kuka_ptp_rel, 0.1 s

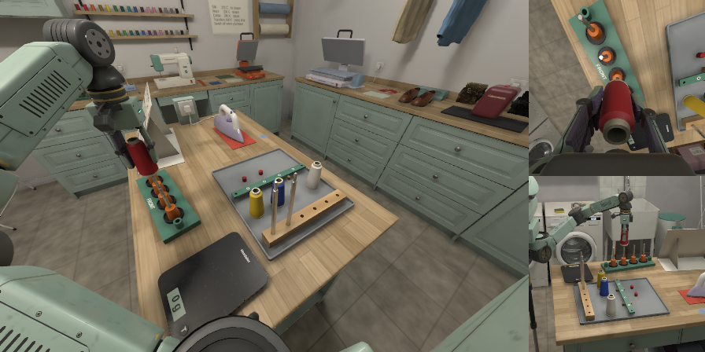R joints -56 111 68 80 71 114 157, 730 106 1089, 0 0 -100, -17 -99 0, 43. Torso joints 616. Base. Head -24 40. Camera 234 -34 1355, 70 -31 -64, -40 -91 0

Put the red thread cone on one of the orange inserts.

PTP_REL {A1 -0.26, A2 -0.61, A3 0.27, A4 0.87, A5 0.30, A6 -0.54, A7 -0.28}
GRIP(34.3)
